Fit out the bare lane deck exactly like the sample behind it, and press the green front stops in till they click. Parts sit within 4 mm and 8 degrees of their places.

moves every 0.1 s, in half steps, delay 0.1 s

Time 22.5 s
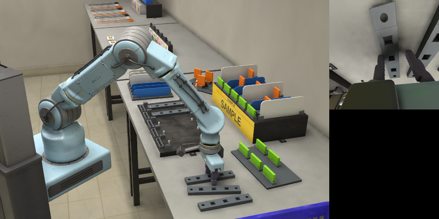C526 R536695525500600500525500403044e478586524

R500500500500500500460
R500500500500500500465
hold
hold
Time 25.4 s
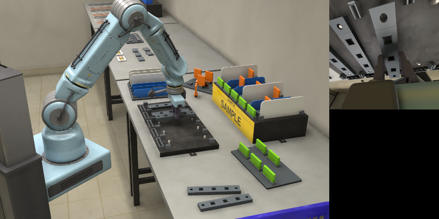C526 R509684618500600500526500404029e471573578

R502508500
R502516500498500500500
R502520500
R502520500
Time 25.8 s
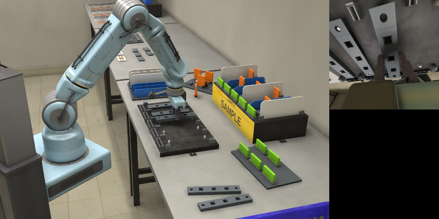C526 R509687618500600499526499404029e473574579

R500520500
R500520500
hold
hold
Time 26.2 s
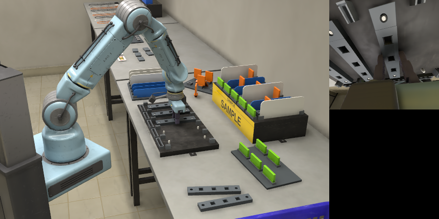C526 R509690618500600499526499403029e474576580

R500502502500500500515
R500500502
hold
hold
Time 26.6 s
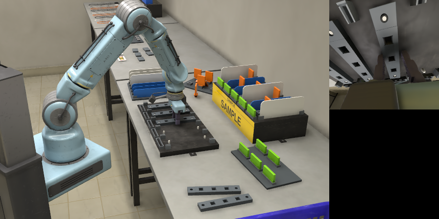C526 R509690619500600499526499403044e474576580

hold
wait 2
R503464492
R506432476
R512442435500504500500
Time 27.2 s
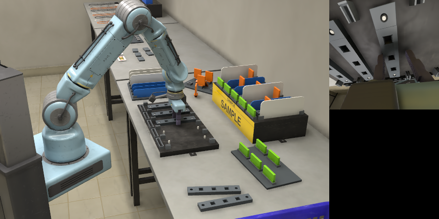C526 R509685618500600500526499403044e471572577

R521474395500506500500e485478429
R526494375500508502500
R527500371500508502500
R526504373500508500500
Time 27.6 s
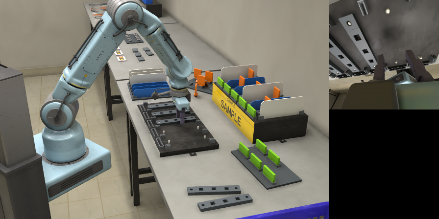C526 R514679595500600500522500402044e468569562

R524506373500508500500
R526506373500508500500
R526506375500508500500
R526506373500508500500
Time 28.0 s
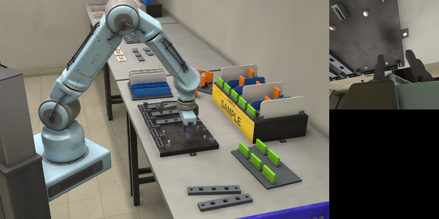C526 R520681567500600500516500401044e468569548

R526504373500506500500e501516430
R526506373500508500500e501520428
R526506373500508500500e502522432
R526506373498508500500e502526436
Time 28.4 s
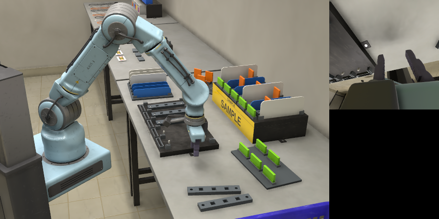C526 R526682540500600500510500401044e469574532

R526504375498508500500e502528438
R523504393500506500500e503526448
R518504413500504500500
R509502452
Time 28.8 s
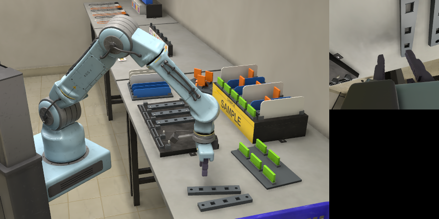C526 R531683515499600500505500400044e469580521

R503500484
hold
hold
R512516497500502498500
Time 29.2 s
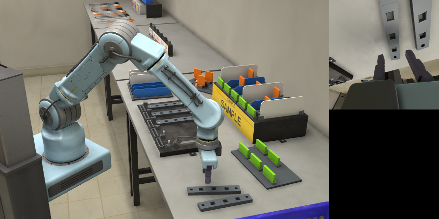C526 R532683511499600500505500400044e469580520

R524532494
R529538492
R525536492
R516536493
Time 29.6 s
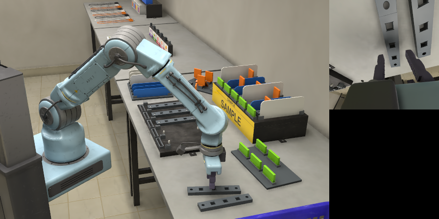C526 R536688510500600500504500400044e474585519

R506534494
R500522496
hold
hold
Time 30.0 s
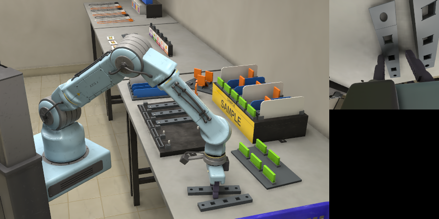C526 R538695508500600500504500400044e478590517

R498500502500500500460
R498500502500500500460
R500500500500500500460
R500500500500500500465
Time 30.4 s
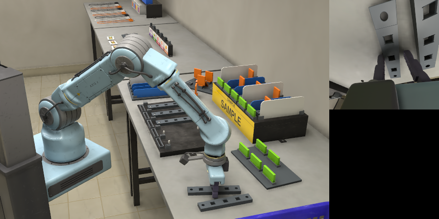C526 R538695508500600500504500400030e477590517

R500500500
hold
hold
hold
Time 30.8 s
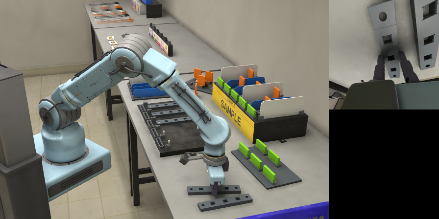C526 R538695508500600500504500400029e477590517

R495472518
R489450543500498500500
R481454579500494500500
R473478608500492500500
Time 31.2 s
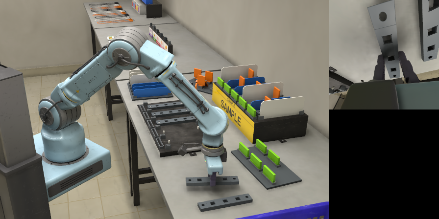C526 R535688518501600500506500400029e474583523

R468486624500490500500e488462557
R468486624500490500500
R468488622500492500500
R468488622500492500500
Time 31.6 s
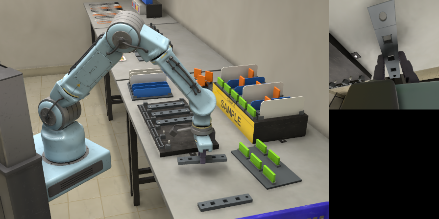C526 R528685544501600500513500401029e472575537

R468486624502492500500
R470488620502492500500
R468488624500490502500
R468488622500490502500
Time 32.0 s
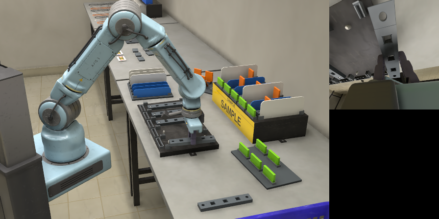C526 R521682571500600500519500402029e470571551

R470486624500492500500e494492560
R472490616500492500500
R476508593500494500500
R484526563500496500500
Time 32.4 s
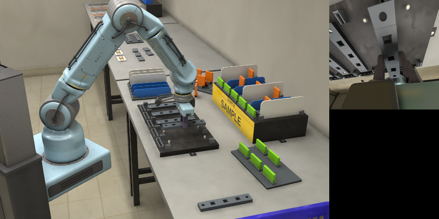C526 R515681596500600500525500403029e470570564

R492520530
hold
R500500498
hold
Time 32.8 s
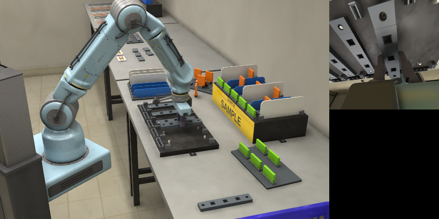C526 R514684600500600500525500403029e471571567

hold
hold
R500506498502498500500
R498516498
R498528498
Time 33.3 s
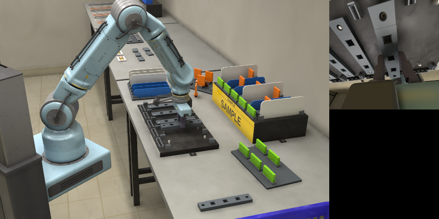C526 R514685599500600501526501404029e472572567

R500534500
R500522500
R500508500
hold
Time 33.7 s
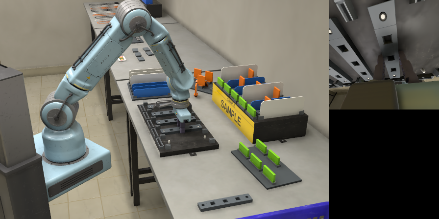C526 R514690599500600501526501404029e475574568

hold
R500500502500500500515
hold
hold
R500498500
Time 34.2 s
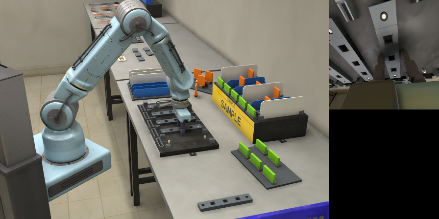C526 R514690600500600501526500404044e475574568

hold
hold
hold
hold
R503464492
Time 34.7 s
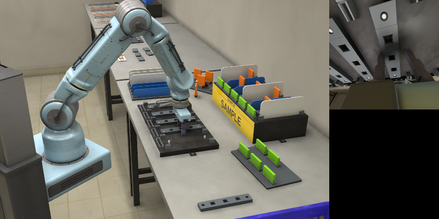C526 R514690600500600501526501404044e475574568

R506434476
R512444437
R523472399
R526494379
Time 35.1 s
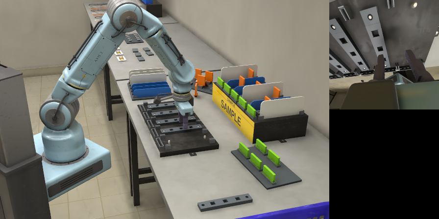C526 R517680587500600500526500403044e468569559

R526502377e501506426
R528506378
R529506372
R526506377
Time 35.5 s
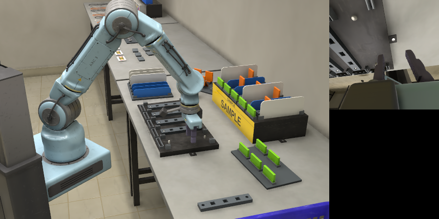C526 R523680560500600501526501404044e468570543

R526506377
R528506374
R528506374
R528506378500498500500
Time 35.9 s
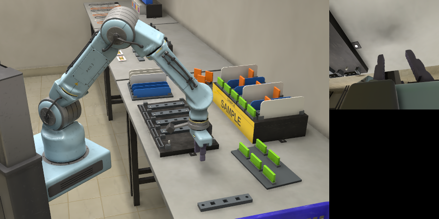C526 R529682532500600501526501404044e469575529

R528506378
R526506375e502540434
R526506377e504542436
R523504395e505538448
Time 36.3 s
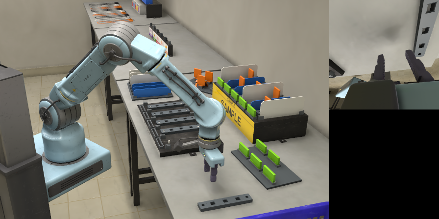C526 R535683505500600501527501404044e470583515

R519504419e506532462
R511504455e503520480
R503500486e500506494
hold
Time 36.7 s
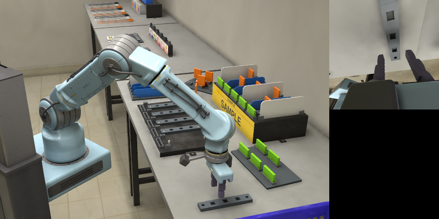C526 R537683494500600501527501404044e470588510

hold
R514516501
R528532500
R532536498
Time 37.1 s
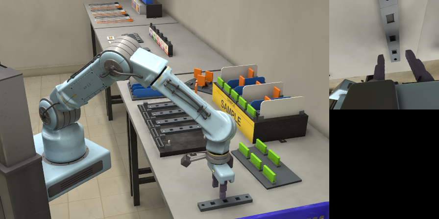C526 R540686494500600501527501404044e473591510

R526534496
R516534497498500500500
R508534497
R502522496
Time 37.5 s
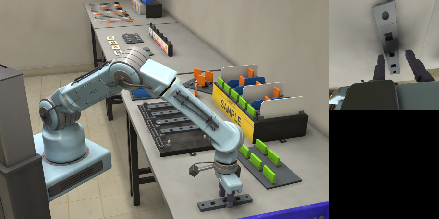C526 R544694493500600500527500404044e478597509

hold
hold
R498500500500500500460
R500500500500500500460
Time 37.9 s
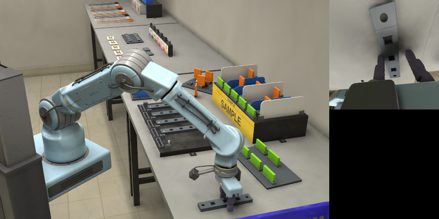C526 R544695493500600500527500404044e478598509

R500500500500500500460
hold
hold
hold
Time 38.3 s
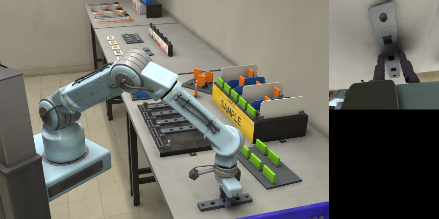C526 R544695493500600500527500404029e478598509

hold
hold
R495474518
R489450539
R479454575
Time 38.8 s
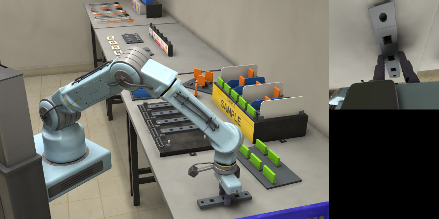C526 R543691496500600500527500404029e478596509

R471478604
R468486618e487452551
R466486620
R466486616
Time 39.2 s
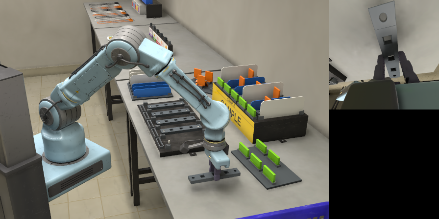C526 R536686521500600500527500404029e473582523

R466486618
R466488618
R468488616
R468488618
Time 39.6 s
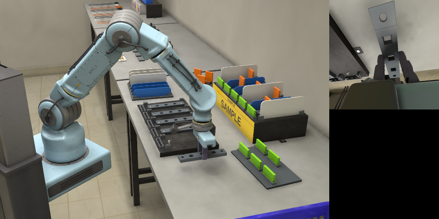C526 R529683544500600500527500404029e472576534

R466488616500502500500
R466488618
R468490614e494486554
R476508589e505498538
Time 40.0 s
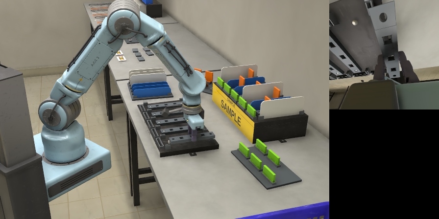C526 R521680573500600499526499403029e469570551

R484524555e514508529
R492520528
hold
hold
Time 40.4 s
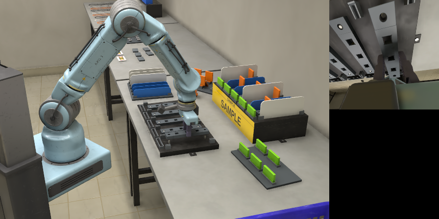C526 R519684581500600500526500403029e472571556

hold
R502508500
R504518498502500500500
R502528498
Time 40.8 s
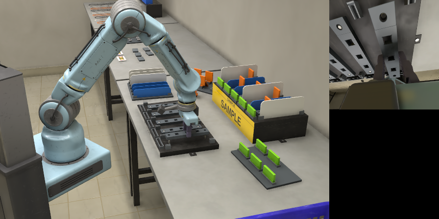C526 R519686581500600500526500404029e473572555

R500532498
R500522502
R500512500
hold
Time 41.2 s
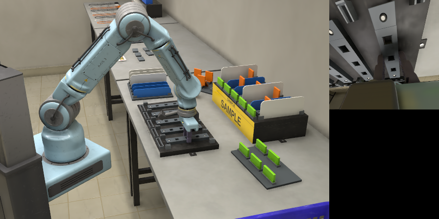C526 R519690581500600501526501403029e476575556

hold
R500502502500500500515
R500500502
hold
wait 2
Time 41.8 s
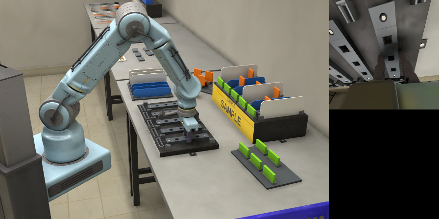C526 R519690581500600501526501403029e476575556

hold
hold
hold
R508462497500492500500
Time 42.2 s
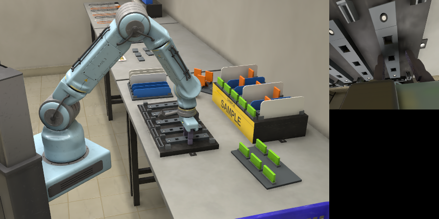C526 R519690581500600501526501403044e476575556

R521430489500480500476
R544442471500456500500e489496455
R571474457500432500500e520526439
R584492447500420500500
